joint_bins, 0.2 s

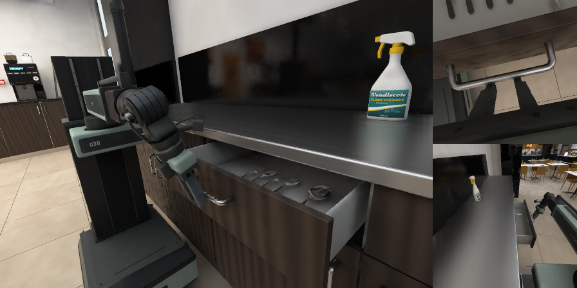R joints 0 80 20 -90 -90, 650 84 75, 0 34 -94, 100 0 0, 33. Torso joints 501. Camera 1064 -141 350, -78 56 -28, 60 79 -8

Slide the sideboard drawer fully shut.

112 131 128 134 143 76 128
